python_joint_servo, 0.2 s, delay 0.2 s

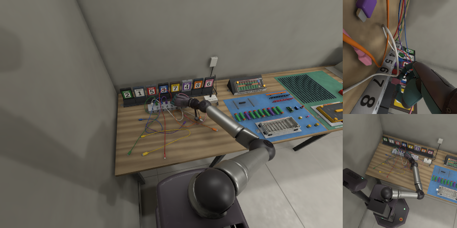R joints 69 110 85 92 -51 22 -134, 670 -25 65, 91 10 -40, -7 99 10, 4, tips 19 33 106, 21 59 108, 7 45 62, -10 43 56, -22 42 50. Torso joints 684. Base. Camera 15 137 762, 60 -12 -79, -19 -98 0
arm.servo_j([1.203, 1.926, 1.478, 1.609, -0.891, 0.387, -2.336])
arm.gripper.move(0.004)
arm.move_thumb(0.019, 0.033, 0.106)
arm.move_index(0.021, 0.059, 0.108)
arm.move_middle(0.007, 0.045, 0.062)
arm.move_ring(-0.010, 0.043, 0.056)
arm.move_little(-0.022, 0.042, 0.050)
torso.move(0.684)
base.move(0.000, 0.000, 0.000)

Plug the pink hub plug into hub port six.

arm.servo_j([1.203, 1.938, 1.479, 1.605, -0.891, 0.389, -2.344])
arm.gripper.move(0.000)
arm.move_thumb(0.021, 0.044, 0.100)
arm.move_index(0.021, 0.046, 0.100)
arm.move_middle(0.007, 0.045, 0.063)
